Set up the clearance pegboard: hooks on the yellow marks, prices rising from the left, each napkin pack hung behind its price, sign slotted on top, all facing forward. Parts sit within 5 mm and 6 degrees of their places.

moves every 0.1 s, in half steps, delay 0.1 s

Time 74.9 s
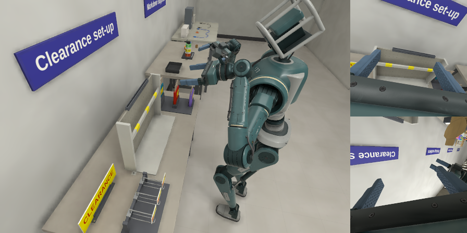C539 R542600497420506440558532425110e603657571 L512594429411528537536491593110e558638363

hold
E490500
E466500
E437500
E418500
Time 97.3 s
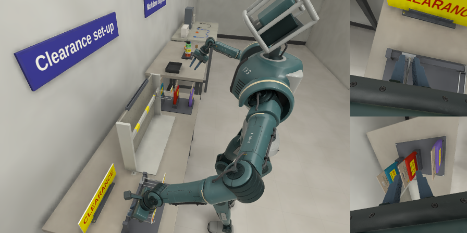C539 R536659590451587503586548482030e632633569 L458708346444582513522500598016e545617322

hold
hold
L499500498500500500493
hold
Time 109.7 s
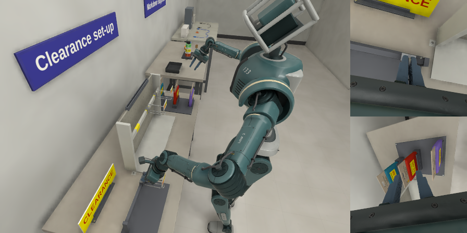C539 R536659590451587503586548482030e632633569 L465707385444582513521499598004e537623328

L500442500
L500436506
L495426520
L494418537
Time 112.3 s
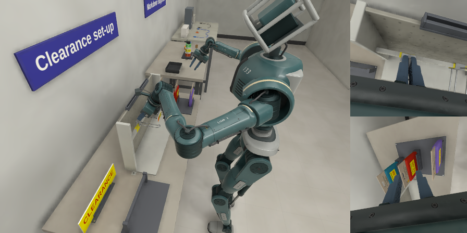C539 R536659590451587503586548482030e632633569 L458657435444582512522500598004e512616357

L494528502
L500528500
L501528502
L501524502
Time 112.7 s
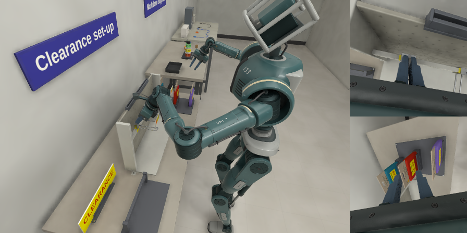C539 R536659590451587503586548482030e632633569 L456663436444582512521499598004e512619358

L500520500
hold
L501506498
hold
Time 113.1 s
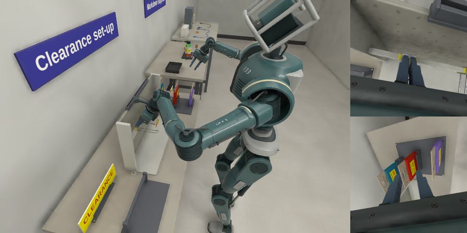C539 R536659590451587503586548482030e632632569 L456666436444582513521499598004e512621358

hold
L500500500500500500500
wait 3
R500504500501500496500 L500498500500500500526
R502510501500500494500
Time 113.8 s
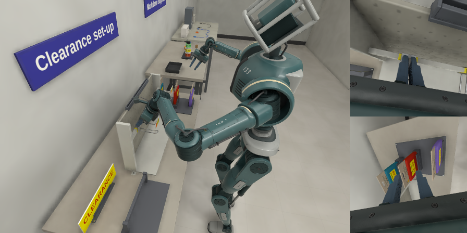C539 R536659590452588503586548482030e632633569 L456667436444582513521499598004e512621358

R502518501497500490500 L504490499
R504524499496500485500 L508480498
R504526499497500482500 L513462494
R506526498498500484500 L518452489
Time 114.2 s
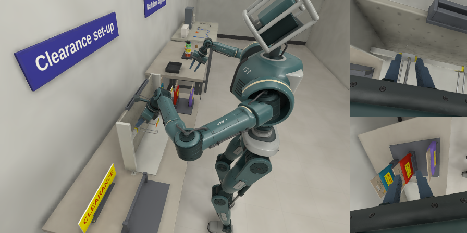C539 R537663590460592501590539481030e631629570 L457664435444582513521499598030e512620357

R506526500496500485500 L517456472
R506526500495502483500 L515472450
R504526501497502482500 L514488423499498498500
R504524501498500484500 L515498404499496498500
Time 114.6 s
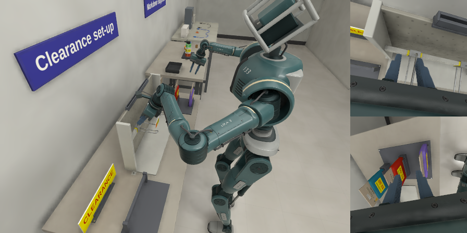C539 R538669589472596499594527480030e627625573 L461656428444582513521499598030e515616351

R506524500498500484500 L514504396499490498500
R506526500498500484500 L510508395500482500500
R504526501495500483500 L505510407502474499500
R504526501495500483500 L500512419501468498500
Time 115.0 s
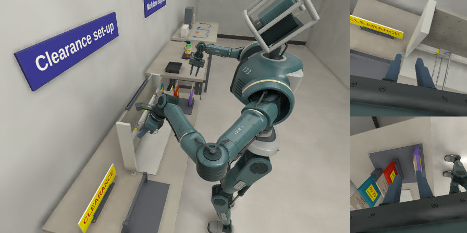C539 R539675589484599496597515480030e621627573 L464657405443582507511499599030e526614335

R504524501498500484500 L496514435499464498500e515490485
R504524501498500484500 L495516445499462498500
R502518501499500488500 L494514450499462498500
R502512499498500492500 L495514452501462498500
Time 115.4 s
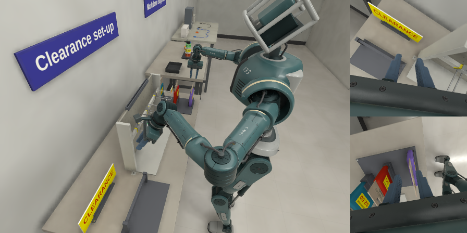C539 R540680589496600494598503479030e615631572 L463659392445583493485498599030e531612331

L495514452501462498500
L497514451499462498500
L497514451499462498500
L497514451501462498500
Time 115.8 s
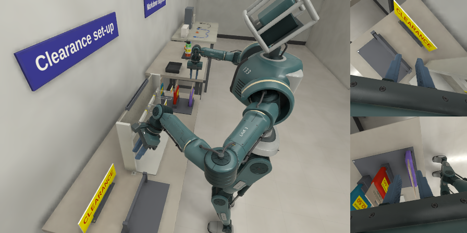C539 R540681589498600493598500479030e613632572 L462663381450584479457498590030e531613331

L497514451501464498500
L497514451499464498500
L497514453499462498500
L497514453499462498500
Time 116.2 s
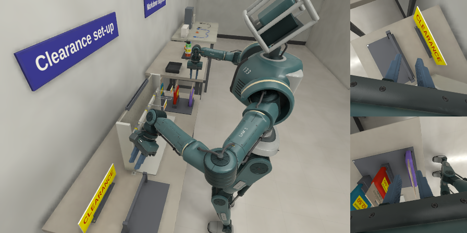C539 R540681589498600493598501479030e613632572 L461666370459585467434498575030e531614331

L497514453500462500500
L497514453502462499500
L500514454501464498500
L500514454499464498500
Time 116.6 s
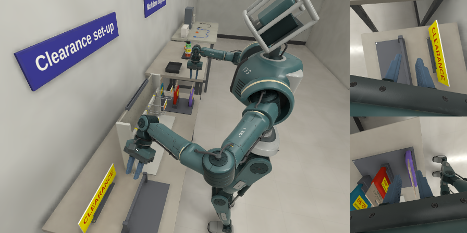C539 R540681589498600493598501479030e613632572 L460669360471586457416498553030e531615332

L498514455499464498500
L498514455501464498500
L499512461501468498500
L500510469500474500500
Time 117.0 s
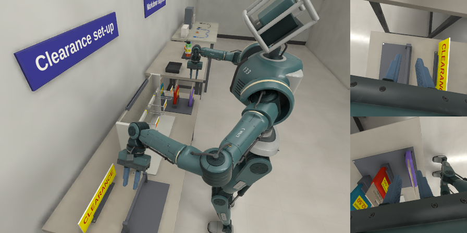C539 R540681589498600493598501479030e613632572 L460672350485586452404500529030e529617333

L498506480500482500500
L498504486500488500500
hold
L501500498
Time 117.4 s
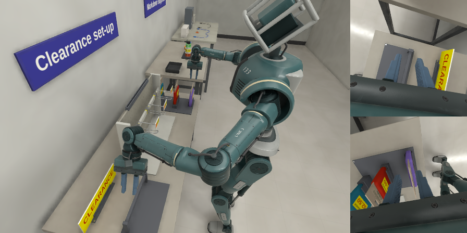C539 R540681589498600493598501479030e613632572 L460673346491587451401500517030e528617334

hold
hold
R500506500500500500494
R499516498
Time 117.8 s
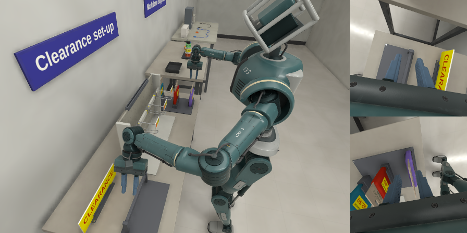C539 R540681589498600493598501479030e613632572 L460673346491587451401500517030e529617334

R501528498501502498494
R501536498502502499494
R501540496500502500495
R499538496
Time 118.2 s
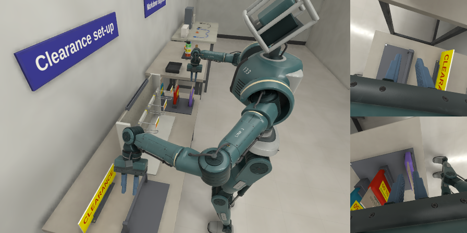C539 R540687589498600494598500478016e613634571 L460673346491587451401500517030e529617334

R499530498502502499500
R500518500
R500508500
R500502500
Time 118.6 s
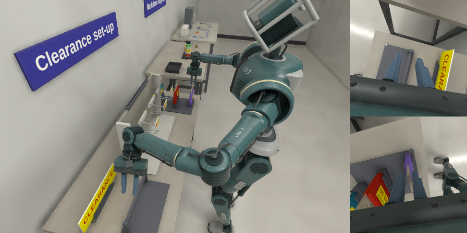C539 R540693588499600494597500477016e613636570 L460673346491587451401500517030e529617334

hold
R500500500500500500494
hold
hold
R500500500500500500497
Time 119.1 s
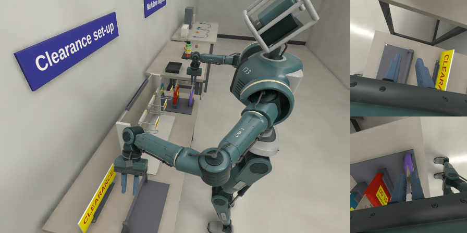C539 R540693588499600494597500477010e613636570 L460673346491587451401500517030e529617334

hold
R500498500500500500497
hold
hold
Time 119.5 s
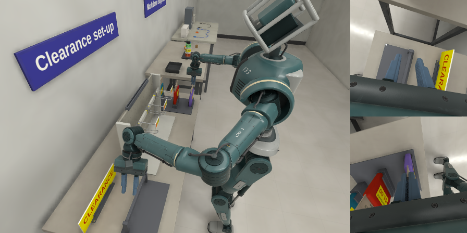C539 R540693588499600494597500477002e613636570 L460673346491587451401500517030e529617334

R500500500
hold
R500500500500500500504
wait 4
R500490500
R500480500
R500462500
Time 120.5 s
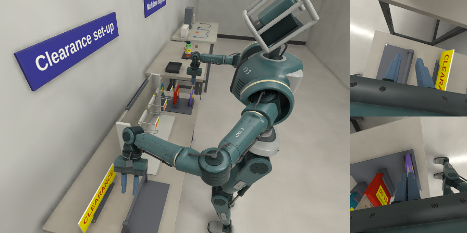C539 R540692588499600494597500477001e613636570 L460673346491587451401500517030e529617334

R499448498
R495442489
R489444476
R478458452
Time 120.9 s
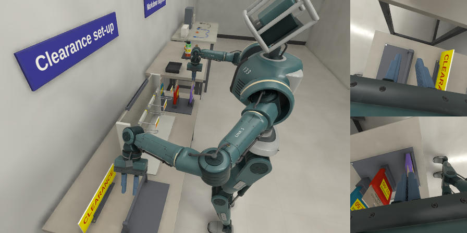C539 R540682587499600495597500477001e613632572 L460673346491587451401500517030e529617334

R470474430
R462486415
R458492410e459518489
R457494408e456508492
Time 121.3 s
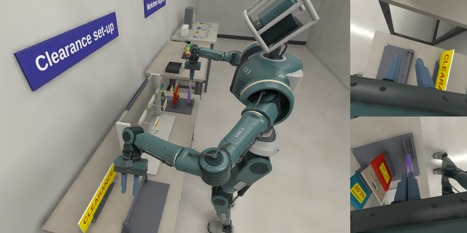C539 R533676574499600495597500477001e608634571 L460673346491587451401500517030e529617334

R459496406e452502493
R459496406e448500492
R457494408e442504485
R457494408e439504482
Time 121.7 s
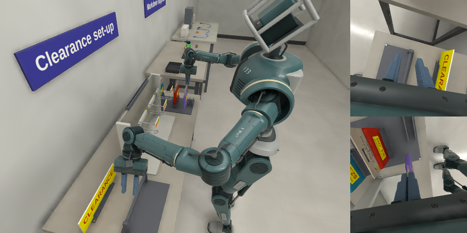C539 R524674554499600495597500477001e598635569 L460673346491587451401500517030e529617334

R457496408e434496481
R457498408e433496477
R460498411498500501500e437496474
R466502422e443494475
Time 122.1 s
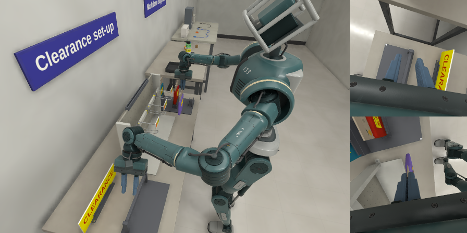C539 R515673534499600495597500478001e584635565 L460673346491587451401500517030e529617334

R472504437e456498477
R482504457
R489502474
R495500489
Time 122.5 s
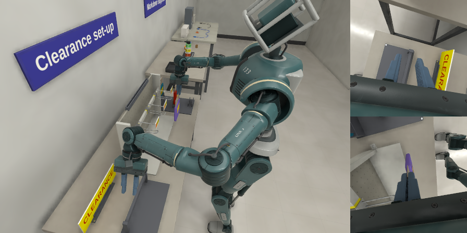C539 R509674520499600494597500478001e574635560 L460673346491587451401500517030e529617334

hold
R500500500
hold
R498500501
R490500503
